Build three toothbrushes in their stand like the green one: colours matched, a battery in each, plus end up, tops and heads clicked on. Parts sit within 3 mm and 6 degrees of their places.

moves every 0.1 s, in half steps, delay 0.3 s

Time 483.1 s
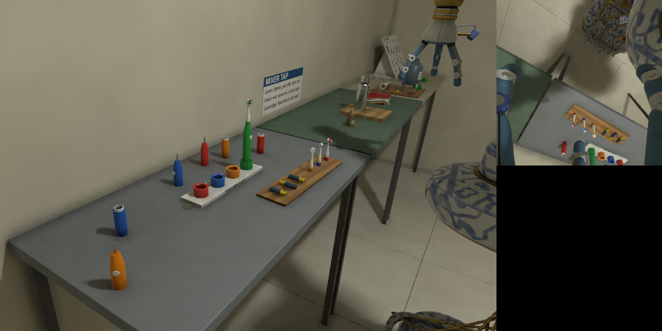C524 R632546515500600500448500414142t500418647i571541647m429541647e665466443

hold
R492508511t500506500i495497500m505497500
R476520528t500512500i490494500m510494500
R460534547t500511500i490494500m510494500
R449546559t500509499i491495499m509495499
R444550566t500506500i491495500m509495500
R441554570t500505500i490495500m510495500
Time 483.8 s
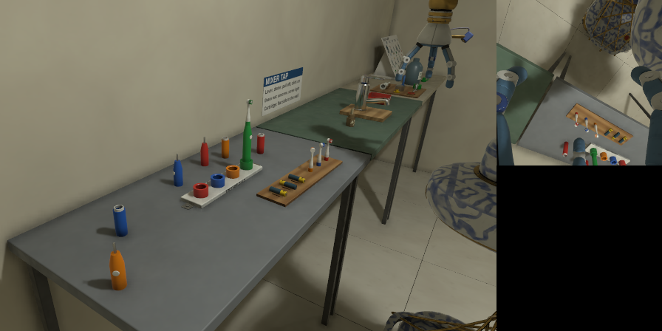C524 R629549519500600499448500414131t500427647i563537647m437537647e662466446

R439556571t500506500i490494500m510494500
R439556571t500507500i490494500m510494500
R440556574t500508500i490494500m510494500
R443556572t500508500i490494500m510494500
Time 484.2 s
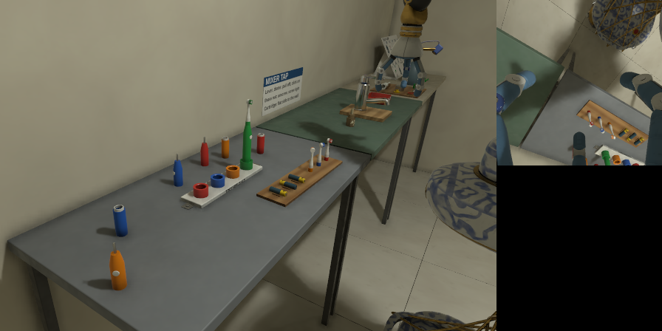C524 R617560533501600499448499414108t500435647i552530647m448530647e650468462

R441556572t500508500i490494500m510494500
R441556572t500508500i490494500m510494500
R440558574t500509500i489494500m511494500
R442558574t500510500i489494500m511494500
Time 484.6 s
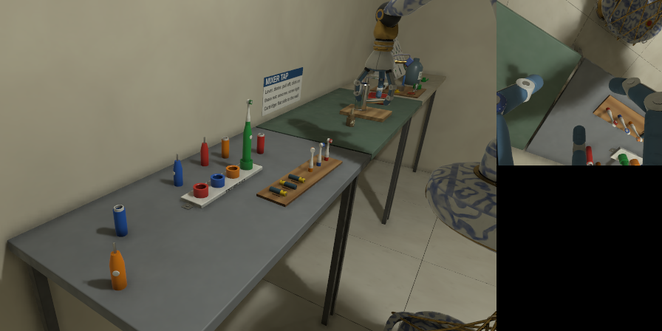C524 R604572548501600499448499414084t500445647i541523647m459523647e637476479

R445554569t500512500i490494500m510494500
R451548560t500512500i495497500m505497500
R462538549t500512500i496498500m504498500
R472528537t500506500
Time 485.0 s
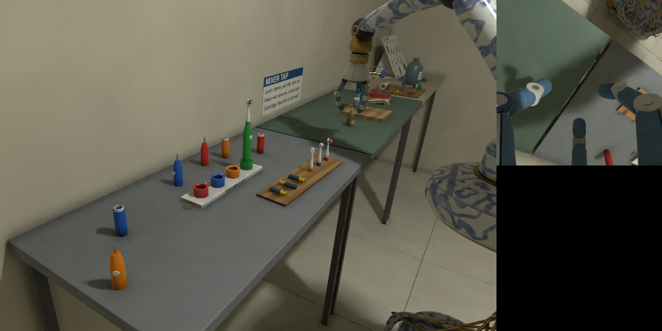C524 R592584564501600499448499414058t500456647i528517647m471517647e626490495

R483516523t500509497i486492494m514492494
Rt500503500i499500500m501500500
Rt500506499i495497498m506497498
Rt500514495i487492493m513492493
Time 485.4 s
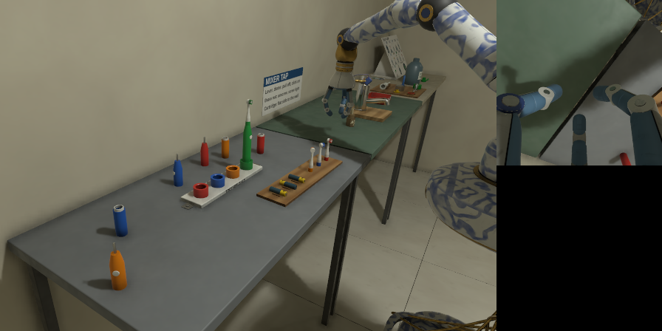C524 R585592573501600499448499414042t500468647i523514647m477514647e620503504

R500500500t500501500i504502501m495502501
Rt500497502i508504503m492504503 B502503500
B506510500
B512520500
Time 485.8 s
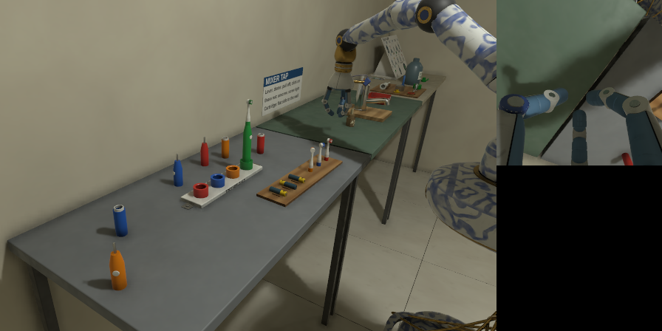C524 R584592574500600500448500414017t500479643i512507642m488507642e620504505

B518529500
B523538500
R498500500 B527545500
B531551500
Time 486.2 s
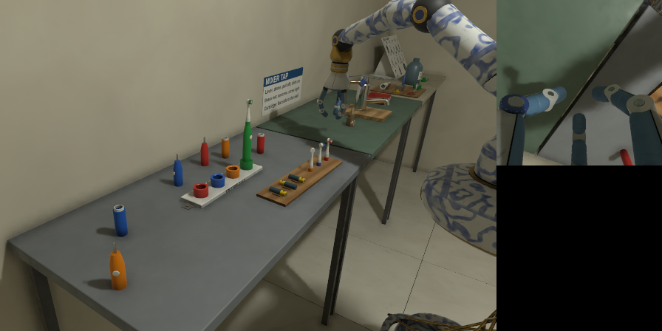C524 R579592571500600500448500414037t500473647i523513647m477513647e615504503

B534554501
B535557500
B535557500
B533555500
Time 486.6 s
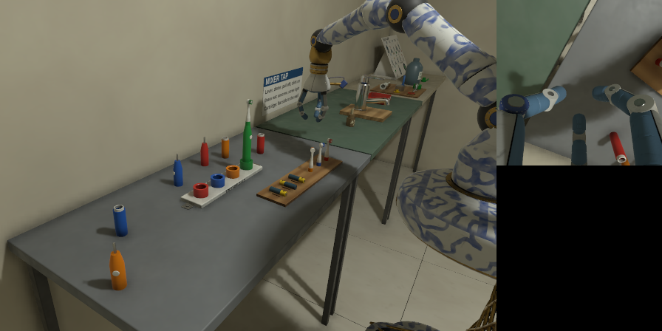C524 R558592560500600500448500414038t500473647i523513647m477513647e596504493

B531552501
B528546500
B525539500
B520532500
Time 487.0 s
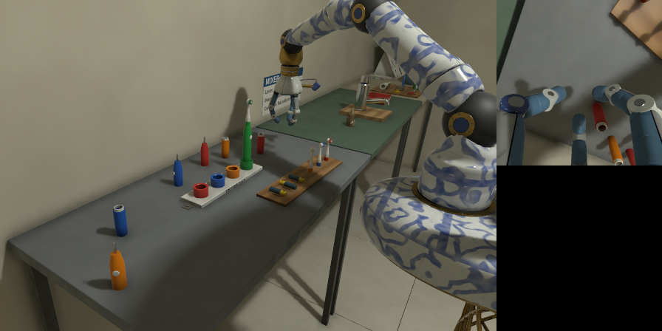C524 R532592547500600500448500414038t500473647i523513647m477513647e571504479

B514523500
B507512500
hold
hold
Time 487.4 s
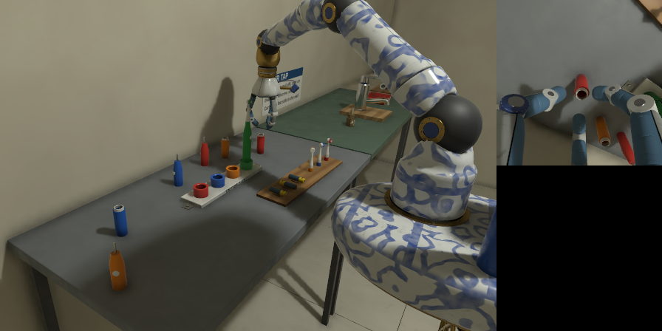C524 R516592538500600500448500414038t500473647i523513647m477513647e553504470

hold
hold
R502512502
R503524505
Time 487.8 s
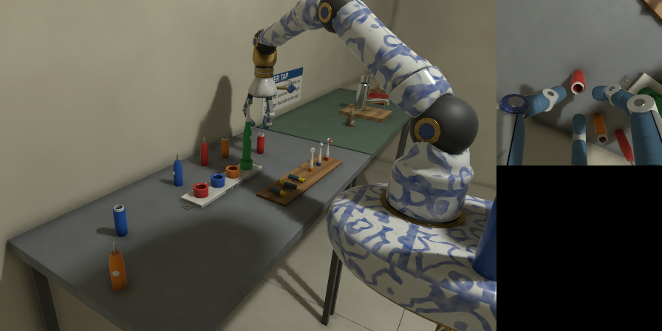C524 R514592537500600500448500414038t500473647i523513647m477513647e550504468

R504532503
R502536500
R500534500
R500530502t500503500i497499500m503499500
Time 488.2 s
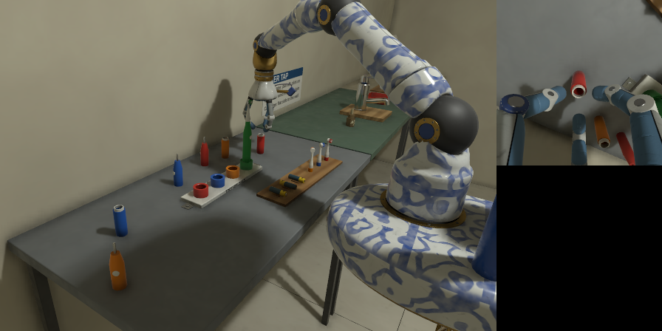C524 R515595538500600500449500414038t500473647i523513647m477513647e549506469

R500522500t500506500i495498500m505498500
R500514500m505497500
Rt500506500i495497500m505497500
Rt500505500i496497500m505497500
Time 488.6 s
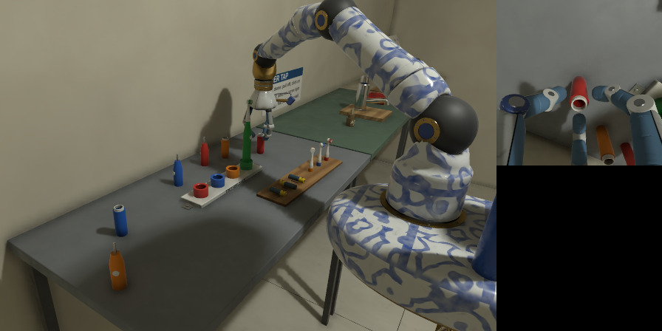C524 R515602538500600500449500414035t500475647i522513647m478513647e549509470

Rt500505500i496497500m505497500
Rt500506500i495497500m505497500
Rt500504498i495497497m505497497
Rt500510495i487493493m512493493
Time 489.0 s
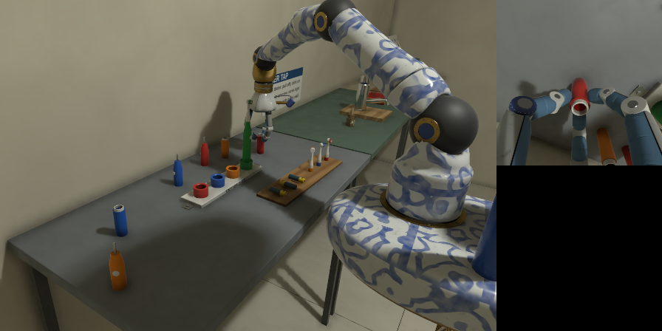C524 R515604538500600500448500414023t500481647i517510647m484510647e549509471

Rt500515491i480489487m519489487
Rt500516491i480488487m520488487
R500498500i480488488
R496486497
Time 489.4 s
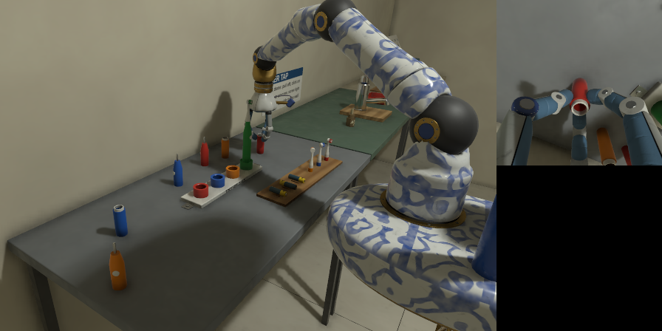C524 R515604538500600500448500414019t500483647i516509647m485509647e549509471

R493472495
R479464484
R463462472
R445458458
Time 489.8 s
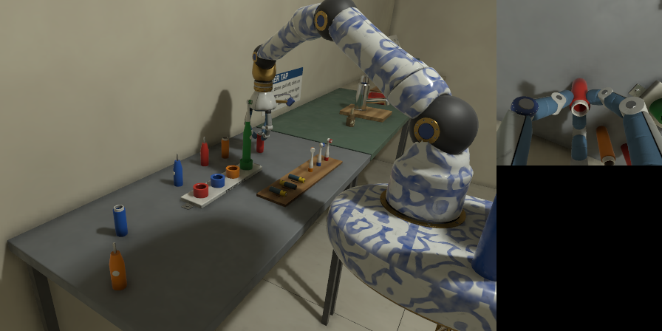C524 R514602537500600500448500414018t500483646i515509646m485509646e549509471

R435450450
R428448441
R427446436500500500500
R433450429
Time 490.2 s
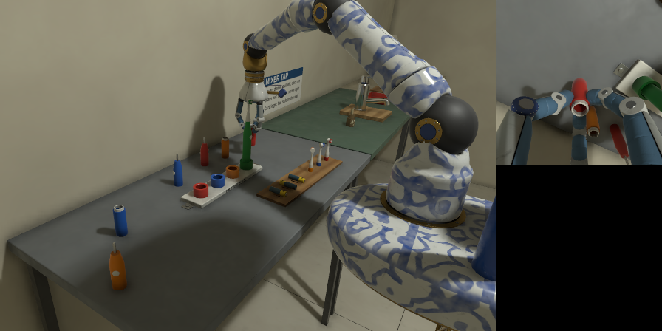C524 R505593531500600500448500414018t500483646i515509646m485509646e546505466

R438456420500500500500
R453474409
R465488399
R476502395500500502500e498458436
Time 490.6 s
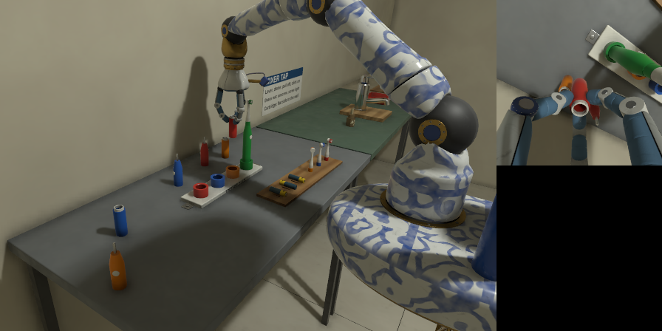C524 R490582516500600500448501414018t500483646i515509646m485509646e541500457

R480510394
R481516392
R479518394
R478520396
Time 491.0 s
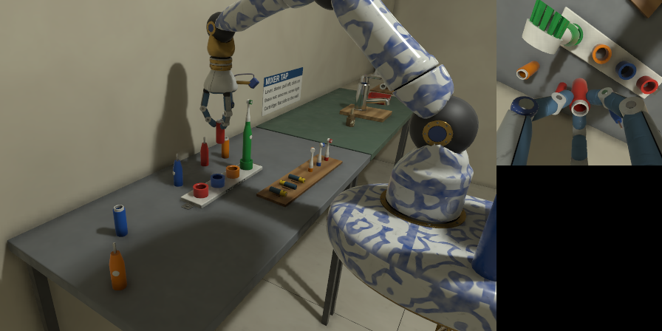C524 R483581495500600501448501414018t500483646i515509646m485509646e540492445

R478520396
R482522405
R483522421498500500500
R488524447
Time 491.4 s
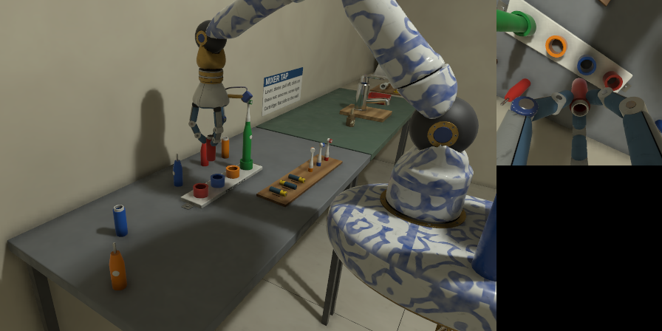C524 R478585472500600501448501414018t500483646i515509646m485509646e540486434

R494522468
R497512485
hold
hold
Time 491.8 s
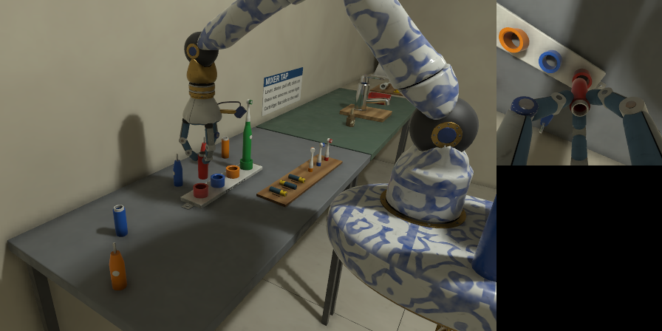C524 R475590458500600501448500414018t500483646i515509646m485509646e538486427

hold
hold
R497508504498500498500
R493518505
R493522505
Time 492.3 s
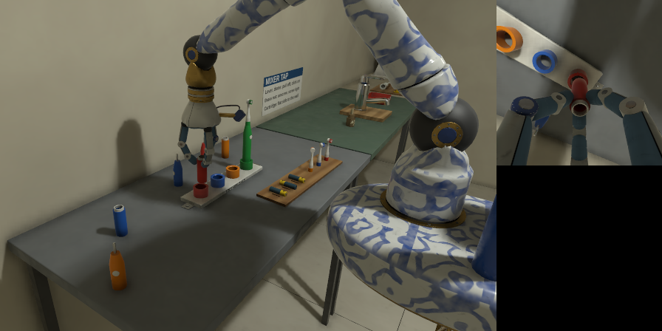C524 R474591456500600500448500414018t500483646i515509646m485509646e538486427

R498520502
R500520500
R500522500
R500524500
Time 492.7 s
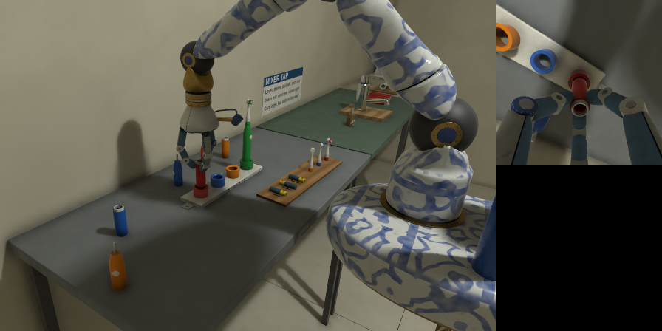C524 R473594457501600500448500414018t500483646i515509646m485509646e536488428

R500522500t500511495i485491492m515492492
R500516500t500504499i495497498m505497498
R500508500t500499500i501500500m499500500
Rt500499500i501501500m499501500
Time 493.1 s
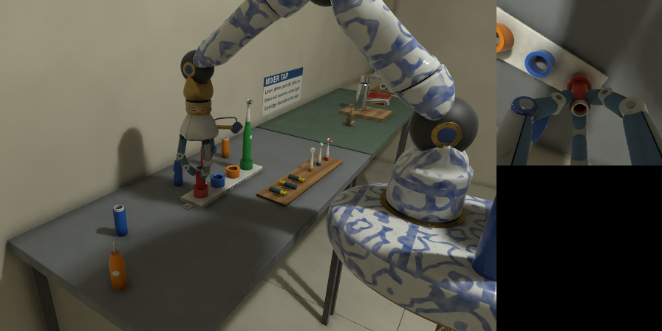C524 R473599457501600500448500414018t500483646i515509646m485509646e534490429

Rt500498500i501501500m499501500
Ri502501500m498501500
Rt500494500i505503500m495503500
Rt500493500i506503500m493504500
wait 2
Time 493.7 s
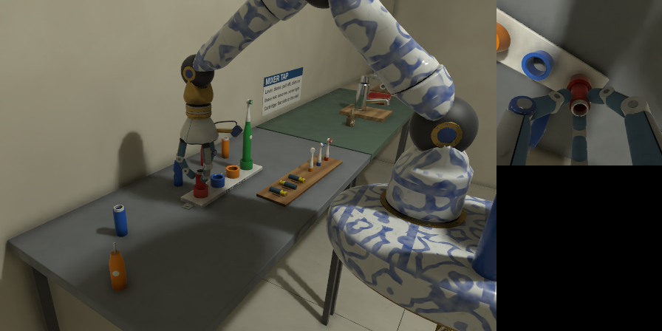C524 R473601457501600500448500414024t500481647i518510647m483510647e533491429

R500480500m499500500
R498460500t500499500
R491456492
R481462482
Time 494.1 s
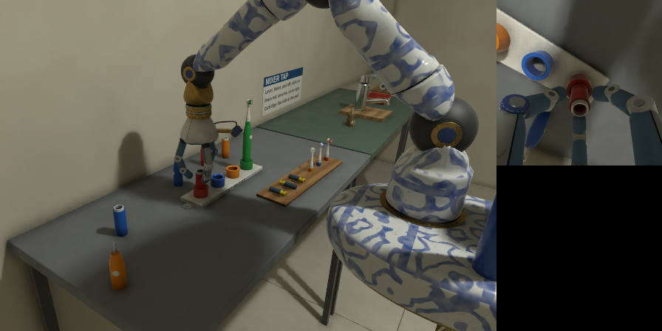C524 R473601457501600500448500414037t500474647i523513647m477514647e533491429

R468462465
R455462452500500498500
R443474438
R437490426e467524463
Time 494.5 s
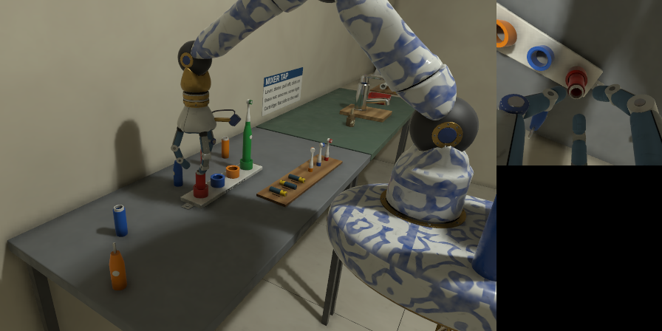C524 R471593455501600500448500414038t500473647i524513647m477513647e535489427

R435502420500500502500
R433508417
R431510419
R431512419
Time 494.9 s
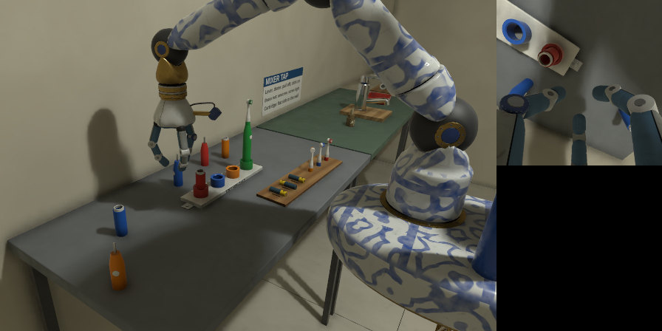C524 R460587443502600500448501414038t500473647i524513647m477513647e530492421

R439516429
R451518441
R464520458499500504500
R478520475
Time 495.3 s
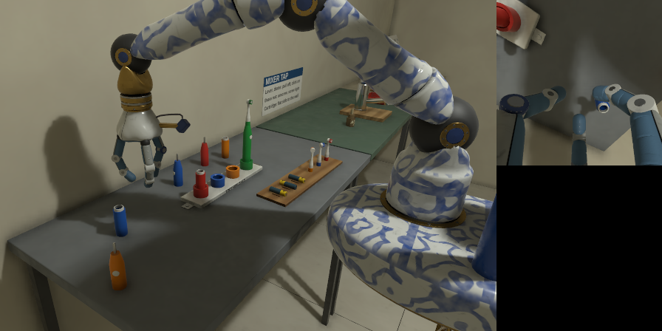C524 R445589425502600500448501414038t500473647i524513647m477513647e521502414

R490512488
hold
hold
hold
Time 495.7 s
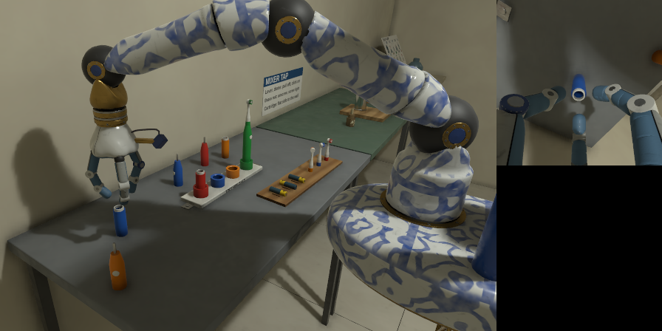C524 R437593416500600500448500414038t500473647i524513647m477513647e515511410

hold
R497510505
R492520509
R493526507
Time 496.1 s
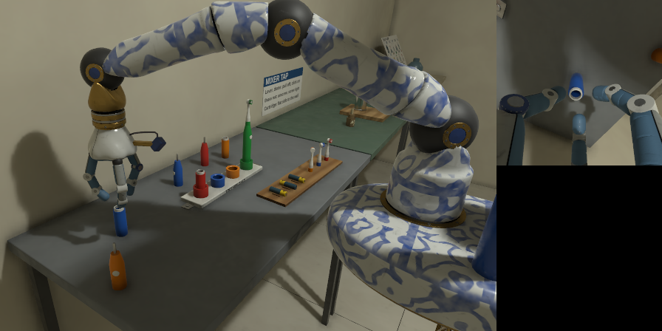C524 R436594415500600500448500414038t500473647i524513647m477513647e515511410

R495526503
R500528500
R500526500t500503500i497499500m503499500
R500520500t500505500i495498500m505498500
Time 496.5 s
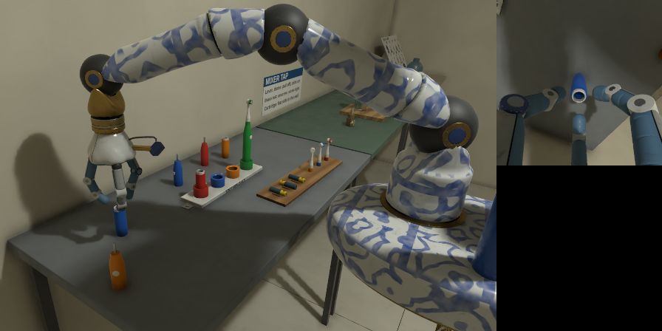C524 R435597417500600500448500414038t500473647i524513647m477513647e513514411

R500514500t500505500m504498500
Rt500505500i495497500m504497500
R500502500t500505500i495497500m504497500
Rt500505500m504497500
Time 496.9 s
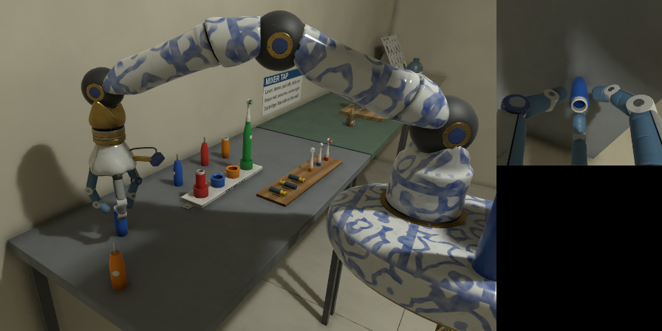C524 R435603417500600500448500414034t500475647i522513647m479513647e512516411

Rt500505500i495497500m505497500
Rt500502499i498498499m501499499
Rt500507496i491494495m509495495
Rt500513493i483490490m516491490
